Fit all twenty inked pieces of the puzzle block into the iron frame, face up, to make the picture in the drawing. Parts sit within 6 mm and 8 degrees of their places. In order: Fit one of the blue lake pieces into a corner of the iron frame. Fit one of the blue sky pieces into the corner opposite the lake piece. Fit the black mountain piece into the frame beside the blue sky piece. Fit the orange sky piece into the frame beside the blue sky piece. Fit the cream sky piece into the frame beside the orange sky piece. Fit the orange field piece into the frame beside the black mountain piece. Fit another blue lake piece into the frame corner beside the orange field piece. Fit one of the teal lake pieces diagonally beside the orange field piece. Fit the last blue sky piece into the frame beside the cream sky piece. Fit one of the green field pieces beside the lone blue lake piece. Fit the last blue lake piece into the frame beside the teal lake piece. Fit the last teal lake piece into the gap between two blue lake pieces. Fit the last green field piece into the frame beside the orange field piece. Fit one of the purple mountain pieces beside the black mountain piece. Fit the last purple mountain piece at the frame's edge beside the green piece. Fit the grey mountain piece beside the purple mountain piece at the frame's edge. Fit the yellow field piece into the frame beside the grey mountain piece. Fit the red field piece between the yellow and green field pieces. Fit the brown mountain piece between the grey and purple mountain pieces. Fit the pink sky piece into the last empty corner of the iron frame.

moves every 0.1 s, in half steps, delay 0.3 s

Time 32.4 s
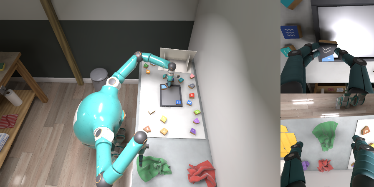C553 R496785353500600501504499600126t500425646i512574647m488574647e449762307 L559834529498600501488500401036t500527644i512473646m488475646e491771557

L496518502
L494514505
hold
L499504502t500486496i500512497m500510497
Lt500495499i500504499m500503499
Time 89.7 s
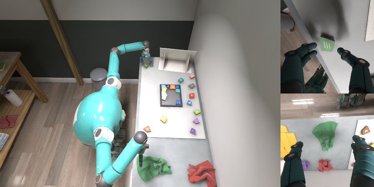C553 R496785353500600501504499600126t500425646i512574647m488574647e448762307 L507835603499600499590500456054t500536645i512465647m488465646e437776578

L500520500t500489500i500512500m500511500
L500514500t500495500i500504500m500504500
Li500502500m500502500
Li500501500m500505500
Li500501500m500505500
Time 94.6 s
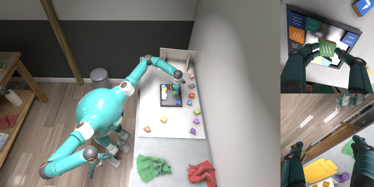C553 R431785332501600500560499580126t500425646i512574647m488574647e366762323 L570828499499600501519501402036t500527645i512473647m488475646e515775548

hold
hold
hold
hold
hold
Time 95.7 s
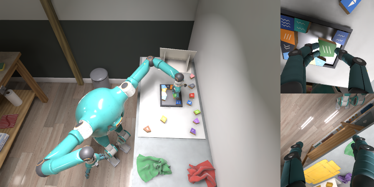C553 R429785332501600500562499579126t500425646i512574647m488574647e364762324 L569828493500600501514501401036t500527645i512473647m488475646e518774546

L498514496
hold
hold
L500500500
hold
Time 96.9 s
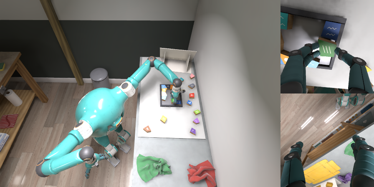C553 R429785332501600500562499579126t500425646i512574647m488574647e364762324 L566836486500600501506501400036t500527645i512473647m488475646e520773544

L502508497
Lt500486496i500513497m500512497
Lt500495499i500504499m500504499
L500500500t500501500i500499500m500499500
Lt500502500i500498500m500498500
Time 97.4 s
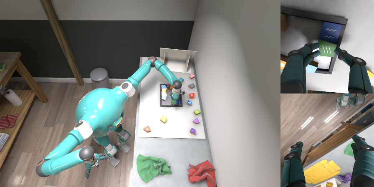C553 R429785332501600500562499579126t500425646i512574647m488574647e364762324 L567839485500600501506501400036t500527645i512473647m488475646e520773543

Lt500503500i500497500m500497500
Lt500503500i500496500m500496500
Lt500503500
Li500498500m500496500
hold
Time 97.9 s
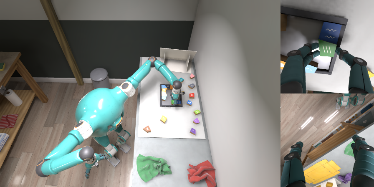C553 R429785332501600500562499579126t500425646i512574647m488574647e364762324 L567839485500600501506501400043t500531645i512469647m488472647e520773543

hold
hold
L500478500
L503458500500496500500
L524454501500482500500
L552460501500464500500
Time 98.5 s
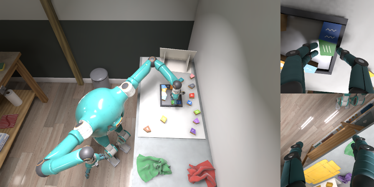C553 R429785332501600500562499579126t500425646i512574647m488574647e364762324 L567838485500600501506501400048t500533645i512468647m488468647e520773543

L576474499500444500500
L592488501500428500500
L597498500500420500500
L594508501500422500500e547490438
L579518502501434498500e538490443
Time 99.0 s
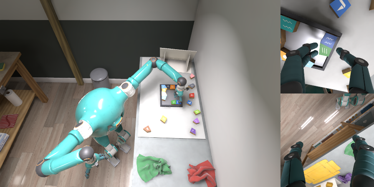C553 R429785332501600500562499579126t500425646i512574647m488574647e364762324 L579829485499600501539501408048t500533645i512468647m488468647e527770535

L560524500501446498500
L539522502501462498500
L522518501500478497500
L509510502500490497500
hold
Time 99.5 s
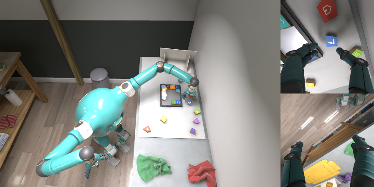C553 R429785332501600500562499578126t500425646i512574647m488574647e364762324 L601833485498600501587502450048t500533645i512468647m488468647e537769521

hold
hold
hold
L500512500
L500524500
L500530500
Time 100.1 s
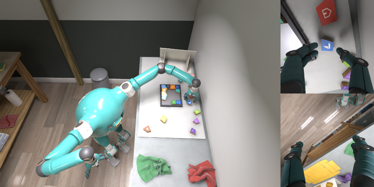C553 R429785332501600500562499579126t500425646i512574647m488574647e364762324 L602834485499600500589501454048t500533645i512468647m488468647e537769521

L500528500t500496500i500504500m500504500
L500522500t500492500i500508500m500508500
L500512500t500495499i500504499m500504499
L500506500t500498500i500503500m500502500
Lt500496500i500505500m500505500
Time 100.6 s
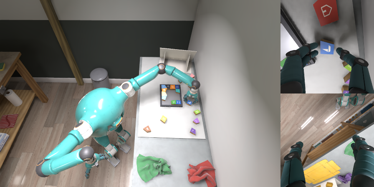C553 R429785332501600500562499579126t500425646i512574647m488574647e364762324 L602841485499600500589501454045t500531645i512469647m488469647e538771521

Lt500501500i500504500m500504500
Lt500501500i500501500m500505500
Lt500494499i500504499m500504499
Lt500484496i500509498m500508498
Lt500478493i500514496m500512496
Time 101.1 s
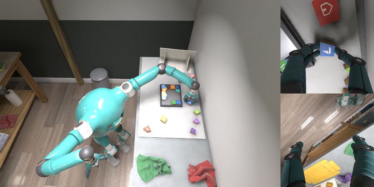C553 R429785332501600500562499579126t500425646i512574647m488574647e364762324 L602842485499600500589501454036t500529645i512475647m488475647e538771520

Lt500481493i500515495m500513495
Lt500480493i500517495m500515495
Lt500481493
hold
hold
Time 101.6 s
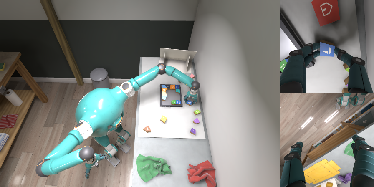C553 R429785332501600500562499579126t500425646i512574647m488574647e364762324 L602842485499600500589501454033t500525645i512475646m488475646e538771520

L500484500
L499466502500498500500
L491448508500492500500
L480440517500486500500
L456448539500478500500
L436464559500470500500
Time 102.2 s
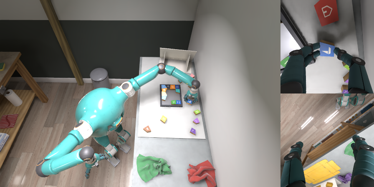C553 R429785332501600500562499579126t500425646i512574647m488574647e364762324 L602835486500600500590500456032t500525645i512475646m488475646e537770522

L426484569500466500500
L428502566500468503500
L439518554500474503500
L456528539500480500500
L474526525500486500500e474516525
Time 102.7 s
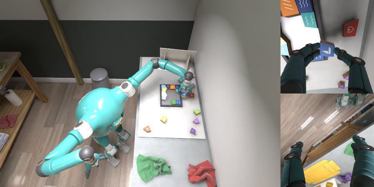C553 R429785332501600500562499579126t500425646i512574647m488574647e364762324 L585828501500600500598500482032t500525645i512475646m488475646e523772541

L485518514500492503500
L495510504
L499504502
L500500500500500500500
hold
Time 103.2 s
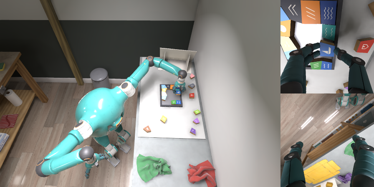C553 R429785332501600500562499579126t500425646i512574647m488574647e364762324 L579833507499600501600501493032t500525645i512475646m488475646e516775547

hold
L500508500
L500518500
L500524500
L500522500
L503518502
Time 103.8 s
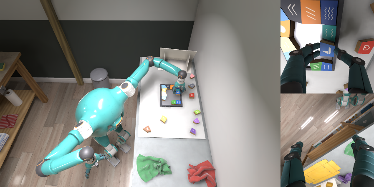C553 R429785332501600500562499579126t500425646i512574647m488574647e364762324 L578835507499600501600501493032t500525645i512475646m488475646e516775547

L505512504
L503508502
L502504501t500486495i500512496m500512497
Lt500495499i500504499m500504499
Lt500501500i500499500m500499500
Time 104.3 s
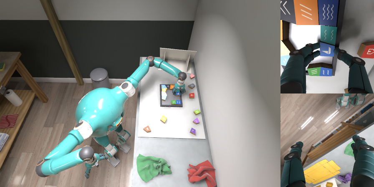C553 R429785332501600500562499579126t500425646i512574647m488574647e364762324 L579840508499600501600501493033t500525645i512475646m488475646e516775547

Lt500502500i500498500m500498500
Lt500503500i500497500m500497500
Lt500503500i500497500m500497500
hold
Lt500502500i500498500
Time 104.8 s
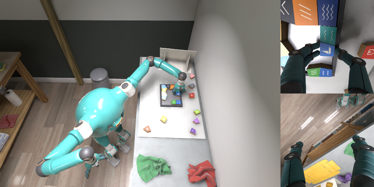C553 R429785332501600500562499579126t500425646i512574647m488574647e364762324 L579840508499600501600501493039t500528645i512473647m488472646e516775547

Lm500499500
Lt500501500
Lt500501500
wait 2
L500480500
L501458506
L507452530500512500500
L517458560500528500500t500503500i500497500m500497500
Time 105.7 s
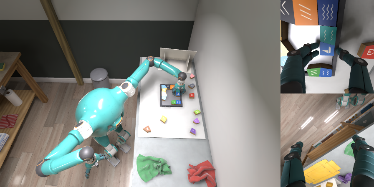C553 R429785332501600500562499579126t500425646i512574647m488574647e364762324 L579837508499600501600501493043t500531645i512470647m488470646e516775547

L526472592500544500500e491510508
L530486613500556500500t500502500e492510507
L531498618500562500500e499504502
L531506616500560500500e509500494
L527516598500554500500
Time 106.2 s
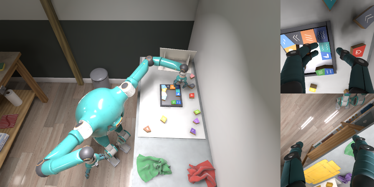C553 R429785332501600500562499579126t500425646i512574647m488574647e364762324 L586828530499600500591501458048t500533645i512468647m488468646e514776549

L521524576501544498500
L514526551503530500500
L508518529503518500500
L504510511
L502504504
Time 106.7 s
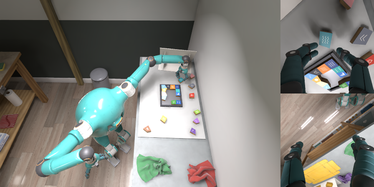C553 R429785332501600500562499579126t500425646i512574647m488574647e364762324 L591833550499600499569500427049t500533645i512468647m488468646e518775546

hold
hold
hold
L500512500500502500500
L500526500
L500530500
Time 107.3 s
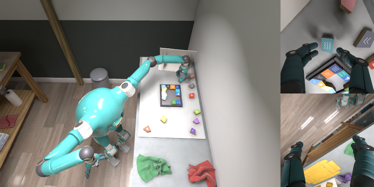C553 R429785332501600500562499578126t500425646i512574647m488574647e364762324 L592834552499600500566501425049t500533645i512468647m488468646e518775546

L500526500t500496500i500504500m500504500
L500520500t500489500i500511500m500511500
L500514500t500495499i500504499m500504499
Lt500498500i500502500m500502500
Lt500497499i500503499m500502499
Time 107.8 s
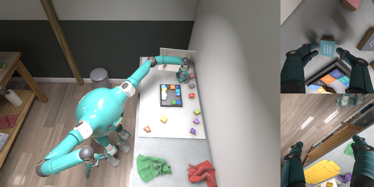C553 R429785332501600500562499579126t500425646i512574647m488574647e364762324 L592841552499600500565501424037t500528645i512473647m488473646e519775545

Lt500489497i500509498m500509498
Lt500482494i500515496m500514496
Lt500481494i500515496m500515496
L500500500
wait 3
L500484500
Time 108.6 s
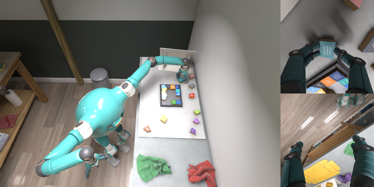C553 R429785332501600500562499579126t500425646i512574647m488574647e364762324 L592842552499600500565501424033t500525645i512475646m488475646e519775545

L498466496500498500500
L496450479500488500500
L491440456500478500500
L483448422500464500500e486506512
L479466394500454500500
L478484379500450500500
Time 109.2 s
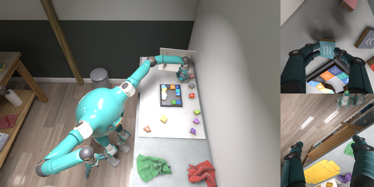C553 R429785332501600500562499578126t500425646i512574647m488574647e364762324 L592834549499600500570501428033t500525645i512475646m488475646e517775547

L475496376500450500500
L474504375499450502500
L476510382499450502500
L480518400499456502500
L484526421497466500500
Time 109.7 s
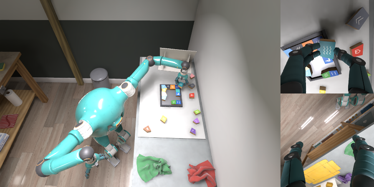C553 R429785332500600500562499579126t500425646i512574647m488574647e364762324 L585827519500600501593501464033t500525645i512475646m488475646e517774547

L490524447497476500500
L493518470497484500500
L497508488
L500502497
L500500500500500500500
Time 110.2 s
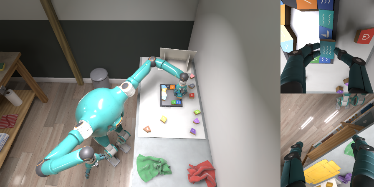C553 R429785332500600500562499579126t500425646i512574647m488574647e364762324 L580833497499600500600501496033t500525645i512475646m488475646e521772542

hold
hold
L502506501
L502512501
L500514500
L498512499
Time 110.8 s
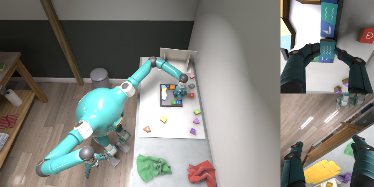C553 R429785332501600500562499579126t500425646i512574647m488574647e364762324 L580834496499600500600501497033t500525645i512475646m488475646e521772542

L494508501
L489506502
L490504503e495510506
L497506500
L498508499
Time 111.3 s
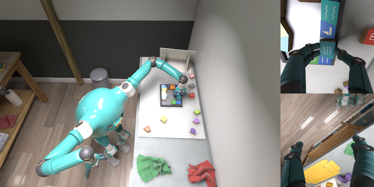C553 R429785332501600500562499579126t500425646i512574647m488574647e364762324 L578837497499600500600501497033t500525645i512475646m488475646e521773543

L500510500
L503510500
L506508499
hold
L500502500t500486496i500511497m500511498
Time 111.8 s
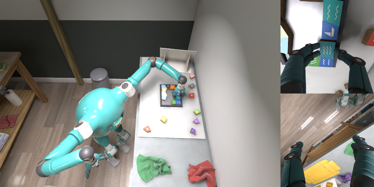C553 R429785332501600500562499578126t500425646i512574647m488574647e364762324 L578839497499600500600501497033t500525645i512475646m488475646e521774543

Lt500495499i500504499m500504499
Lt500501500i500499500m500499500
Lt500502500i500498500m500498500
Lt500503500i500497500m500497500
hold
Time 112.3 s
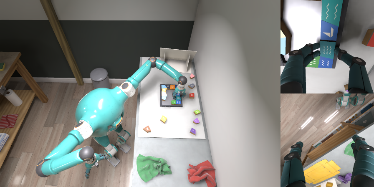C553 R429785332501600500562499579126t500425646i512574647m488574647e364762324 L578840497499600500600501497035t500526645i512474646m488474646e521774543

Li500498500
Lt500502500m500499500
Li500499500m500499500
Li500499500m500499500
Lt500501500
Lm500499500
hold
L500498500
L500480500
